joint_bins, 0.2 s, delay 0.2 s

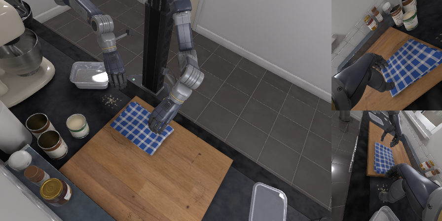R joints -4 79 -86 73 66 -52 19, 475 206 1019, 2 4 -100, 48 88 5, 54, tips 15 13 124, 21 80 125, 4 84 125, -13 85 122, -27 76 109. L joints 54 47 -23 76 42 -88 -33, 533 463 1010, 1 -1 -100, -98 18 -1, 53, tips 15 -12 125, 21 -81 125, 4 -80 125, -12 -81 122, -28 -83 109. Torso joints 654. Camera 918 659 1754, -50 -23 -83, -57 81 12

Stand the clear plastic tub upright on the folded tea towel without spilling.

147 124 130 147 124 125 137 100 128 127 128 128 127 128 128 129 128 128 128 128 128 128 128 113 115 123 156 103 121 174 140 128 128 128 128 128 128 128 128 128 128 128 128 128 128 128 128
